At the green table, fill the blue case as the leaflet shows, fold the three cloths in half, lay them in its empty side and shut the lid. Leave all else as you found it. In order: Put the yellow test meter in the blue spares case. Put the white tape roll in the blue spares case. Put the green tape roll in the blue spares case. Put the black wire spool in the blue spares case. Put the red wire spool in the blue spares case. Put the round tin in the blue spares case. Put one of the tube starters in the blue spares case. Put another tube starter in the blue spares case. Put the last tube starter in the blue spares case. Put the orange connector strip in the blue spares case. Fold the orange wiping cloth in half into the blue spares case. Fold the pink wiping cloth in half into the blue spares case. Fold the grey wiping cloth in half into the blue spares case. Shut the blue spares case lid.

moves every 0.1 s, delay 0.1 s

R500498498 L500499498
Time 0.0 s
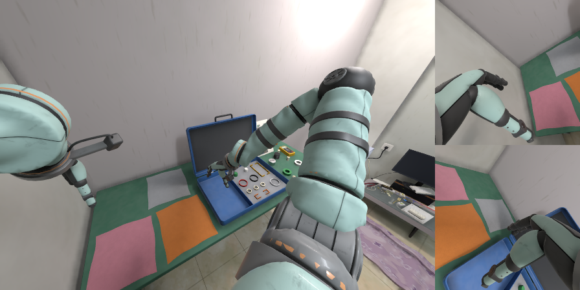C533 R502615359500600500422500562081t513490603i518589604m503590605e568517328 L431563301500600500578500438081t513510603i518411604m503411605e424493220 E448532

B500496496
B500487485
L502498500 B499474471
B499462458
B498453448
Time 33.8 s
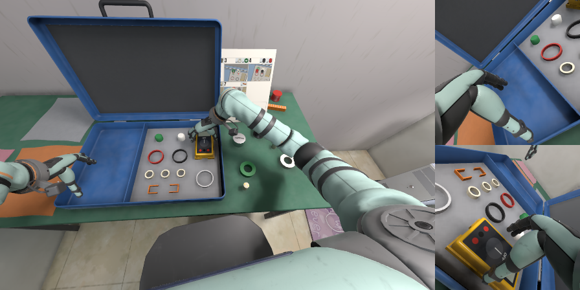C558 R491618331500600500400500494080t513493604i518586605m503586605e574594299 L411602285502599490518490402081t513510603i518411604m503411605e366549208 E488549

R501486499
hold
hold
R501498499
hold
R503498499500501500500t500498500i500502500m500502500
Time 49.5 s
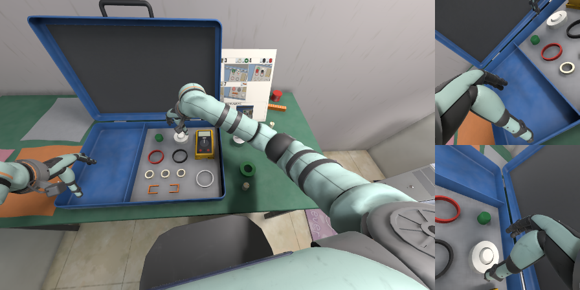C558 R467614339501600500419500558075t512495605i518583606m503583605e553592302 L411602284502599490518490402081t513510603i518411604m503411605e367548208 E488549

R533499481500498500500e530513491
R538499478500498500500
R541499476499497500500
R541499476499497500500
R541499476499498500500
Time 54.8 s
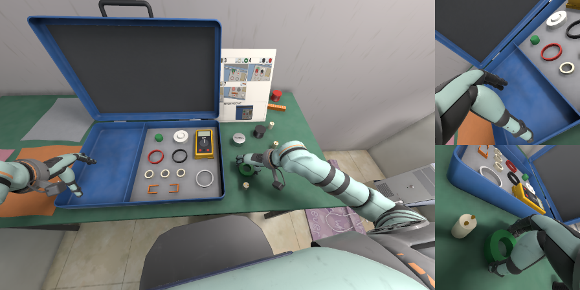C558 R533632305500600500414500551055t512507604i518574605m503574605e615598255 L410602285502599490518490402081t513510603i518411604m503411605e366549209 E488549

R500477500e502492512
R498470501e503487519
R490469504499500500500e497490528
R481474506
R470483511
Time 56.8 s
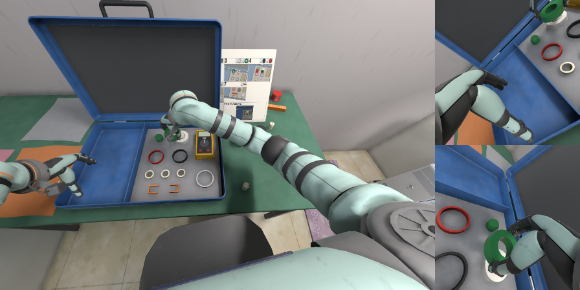C558 R456615335501600499421501562055t512507604i518574605m503574605e541588303 L411602285502599490518490402081t513510603i518411604m503411605e367548208 E488549

R467508508
R477512503
R489512501
R498509501
R501504500
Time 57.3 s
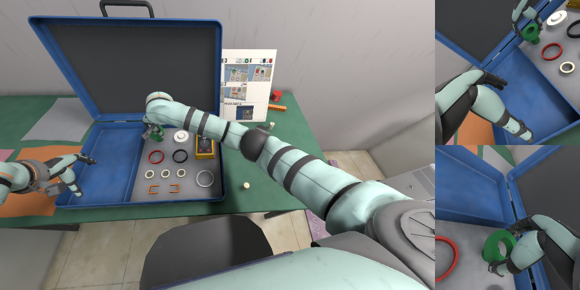C558 R442621338501600500422501563055t512507604i518574605m503574605e530585301 L411602285502599490518490402081t513510603i518411604m503411605e367549208 E488549

hold
hold
hold
R502499499
R502501499t500517499m501493500
R502503498
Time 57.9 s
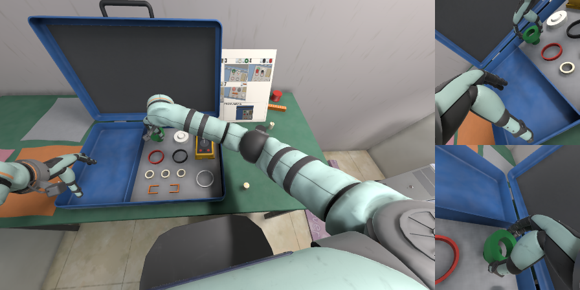C558 R442622338500600500422500563055t512507604i518574605m503574605e530585300 L411602285502599490518490402081t513510603i518411604m503411605e367549208 E488549

R502503498
R502503499
R501504499
R501504499
R501503500
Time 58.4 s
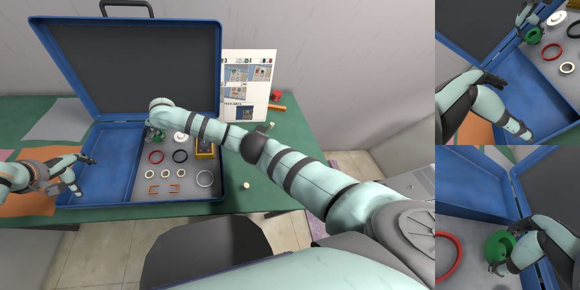C558 R442625338500600500422500563055t512506605i518574605m504574606e530587300 L411602285502599490518490402081t513510603i518411604m503411605e367549208 E488549

R501503500
R501504499
R502504499
R502503499
R501503499
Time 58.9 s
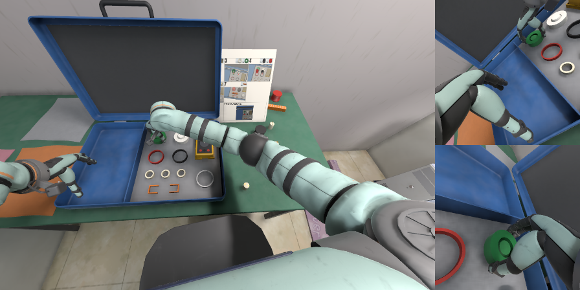C558 R442629338500600500422500563055t512506605i518574605m504574606e530588299 L411602285502599490518490402081t513510603i518411604m503411605e367549208 E488549

R501503499
R501503499
hold
hold
hold
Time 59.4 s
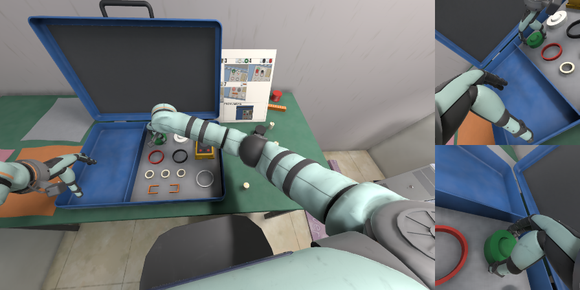C558 R442630338500600500422500563055t512506605i518574605m504574606e530588299 L411602285502600490518490402081t513510603i518411604m503411605e367549209 E488549

Rt501513499i499492500m501495499
Rt500504500i500497500m500498500
Rt500499500i500501500m500501500
Rt500499500i500502500m500502500
Rt500499500i500502500m500502500
Rt500498500i500502500m500503500
Rt500494500i500505500m500505500
Rt501493500i500506500m500505500
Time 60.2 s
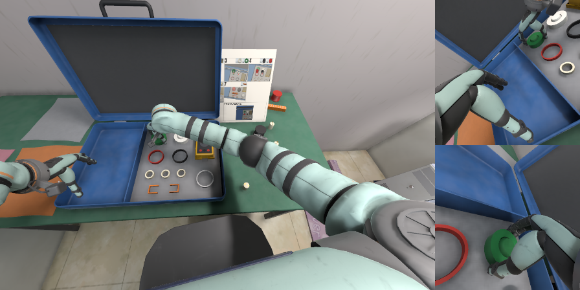C558 R442631338500600500422500563061t512503604i518576605m504577605e530588299 L411602285502599490518490402081t513510603i518411604m503411605e367549208 E488549

Rt501495500i500504500
hold
hold
R501494499
R501489499
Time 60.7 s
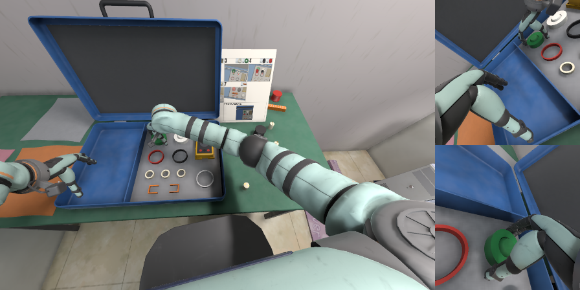C558 R442630338500600500422500563072t512497604i518581605m503581605e530588299 L411602285502599490518490402081t513510603i518411604m503411605e367549208 E488549

R502482499
R502476499
R501473500
R501473500
R501479499
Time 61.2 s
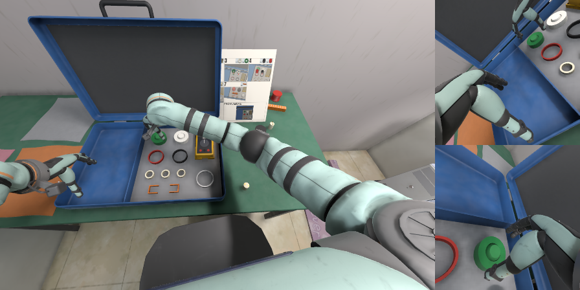C558 R442618338500600500422500563072t512497604i518581605m503581605e530584301 L411602285502599490518490402081t513510603i518411604m503411605e367549208 E488549

R501487499
R501493499
hold
hold
hold
R508499500
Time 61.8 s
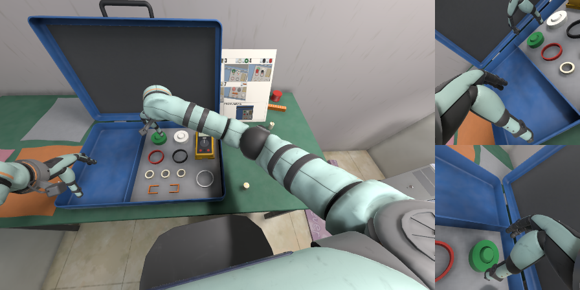C558 R442615338500600500422500563072t512497604i518581605m503581605e530583302 L411602285502599490518490402081t513510603i518411604m503411605e367549208 E488549

R516498500
R528497501e526504508
R539497501500501500500e536504510
R545498502
R547498502499501500500
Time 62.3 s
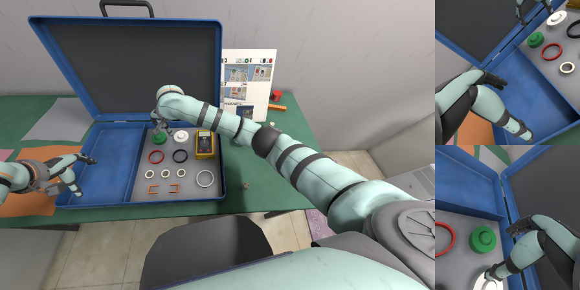C558 R456614339500600501423500563072t513497604i518581605m504581605e546587305 L411602285502599490518490402081t513510603i518411604m503411605e367548208 E488549

R548497501
R549497502499501500500
R549498502
R549497502500501499500
R548497502500502499500
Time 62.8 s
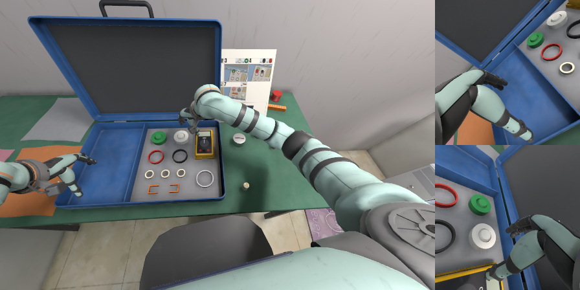C558 R482614340499600500424500564072t513497604i518581605m504581605e570590303 L411602285502600490518490402081t513510603i518411604m503411605e367549208 E488549

R548498502
R549498503499501500500
R548498504499501500500
R548499505500502499500
R547500506500503499500
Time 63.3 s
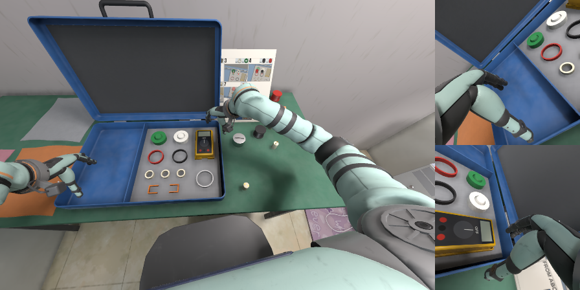C558 R508613342500600500425500567072t513497604i518581605m504581605e593587296 L411602285502600490518490402081t513510603i518411604m503411605e366549208 E488549

R547500507500503500500e531495482
R547500508500503500500e528495481
R547501508500503500500
R546501509500503499500
R544502508500503499500
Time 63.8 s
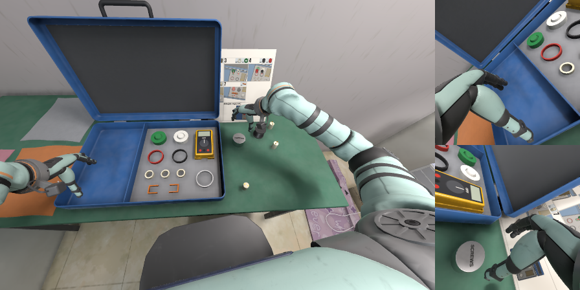C558 R534614346500600500429500571072t513497604i518581605m504581605e609583285 L411602285502599490518490402081t513510603i518411604m503411605e366549208 E488549

R541504507500502500500
R534508505500502500500
R524510504500502499500
R513510502
R504508500e497508497
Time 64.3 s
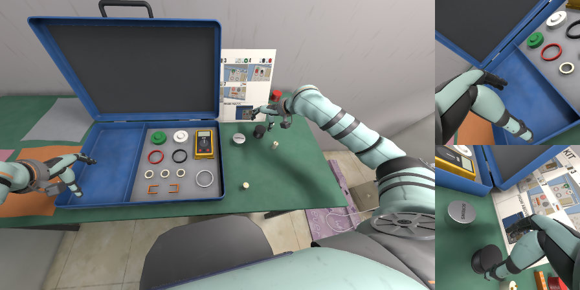C558 R552618350500600500432500573072t513497604i518581605m504581605e616581278 L410602285502600490518490402081t513510603i518411604m503411605e366549208 E488549

R500505499
R499500499500500500500
hold
hold
R500499499
